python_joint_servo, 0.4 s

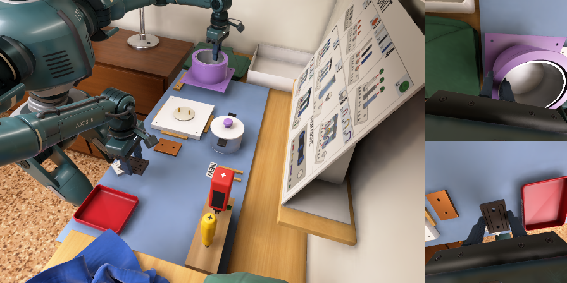R joints 106 44 -115 126 90 -72 79, 355 -153 82, 2 1 -100, 1 -100 -1, 47. L joints 80 76 -74 98 88 -97 10, 427 435 140, 0 1 -100, -19 -98 -1, 14. Torso joints 389. Base. Camera 662 -543 654, -15 68 -71, 96 28 7
right.servo_j([1.853, 0.772, -2.010, 2.201, 1.579, -1.248, 1.377])
right.gripper.move(0.047)
left.servo_j([1.400, 1.325, -1.293, 1.710, 1.541, -1.694, 0.183])
left.gripper.move(0.014)
torso.move(0.389)
base.move(0.000, 0.000, 0.000)

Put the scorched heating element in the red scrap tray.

right.servo_j([1.896, 1.135, -2.100, 2.268, 1.513, -1.296, 1.098])
right.gripper.move(0.038)
left.servo_j([1.403, 1.325, -1.290, 1.707, 1.547, -1.699, 0.181])
left.gripper.move(0.000)
torso.move(0.388)
